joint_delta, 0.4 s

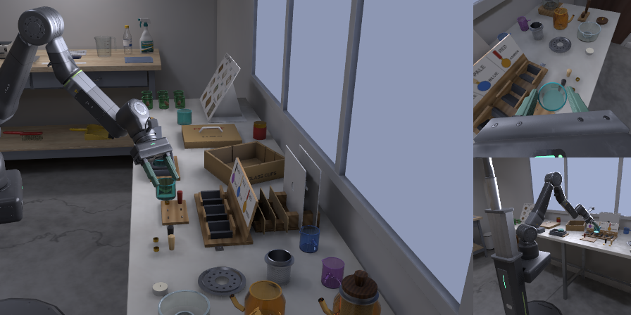R joints 26 44 92 -76 30 -73, 578 -393 163, 25 -66 -71, -93 -36 0, 57. Torso joints 485. Base. Camera 265 -1734 784, 34 86 -37, 93 -36 2

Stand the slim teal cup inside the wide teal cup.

R406467565454508569496 B500500500
